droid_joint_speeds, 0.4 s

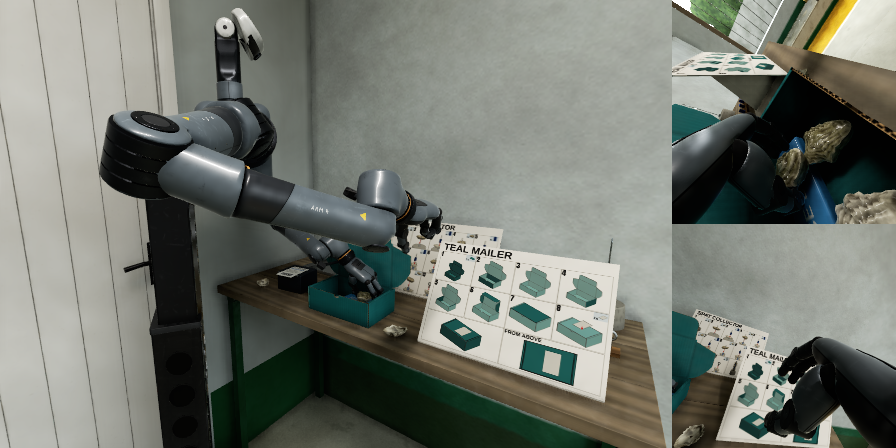R joints -57 64 25 124 -46 22 123, 399 -333 334, 34 40 -85, 89 16 43, 50, tips 17 14 124, 27 80 125, 6 80 124, -13 41 67. L joints 20 42 -71 102 0 -38 22, 466 52 48, 29 17 -94, -51 86 0, 55, tips 16 -11 124, 27 -82 124, 6 -82 124, -13 -40 67. Torso joints 857. Base. Camera -30 -960 501, 35 92 -18, 93 -36 -1

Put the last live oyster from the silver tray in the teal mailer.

[0.00, 0.00, 0.00, 0.00, 0.00, 0.00, 0.00, 0.48, 0.000, 0.000, 0.000, 0.000, 0.000, 0.000, 0.000, 0.000, 0.000, 0.000, 0.000, 0.000, 0.04, 0.08, 0.01, 0.19, 0.08, -0.12, -0.02, 0.43, 0.000, 0.000, 0.000, 0.000, 0.000, 0.000, 0.000, 0.000, 0.000, 0.000, 0.000, 0.000, 0.000, 0.000, 0.000, 0.000]
